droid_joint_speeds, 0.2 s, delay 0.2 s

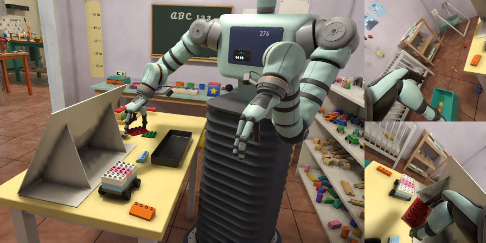R joints 15 49 -26 128 50 -99 87, 414 -250 150, 0 3 -100, 99 -14 -1, 39, tips 12 5 105, 12 77 107, 5 38 53. L joints 28 -6 2 122 41 -136 52, 471 172 244, 0 0 -100, -100 0 0, 81, tips 13 10 103, 18 -89 104, 3 -90 105. Torso joints 277. Base. Camera 938 341 457, -75 -57 -33, -61 79 5

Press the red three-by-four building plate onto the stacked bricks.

[0.49, -0.89, 0.08, -0.70, -0.14, -1.14, 1.04, 0.70, 0.000, 0.000, 0.000, 0.000, 0.000, 0.000, 0.000, 0.000, 0.000, 0.00, 0.00, 0.00, 0.00, 0.00, 0.00, 0.00, 0.00, 0.000, 0.000, 0.000, 0.000, 0.000, 0.000, 0.000, 0.000, 0.000, 0.000, 0.000, 0.000, 0.00]
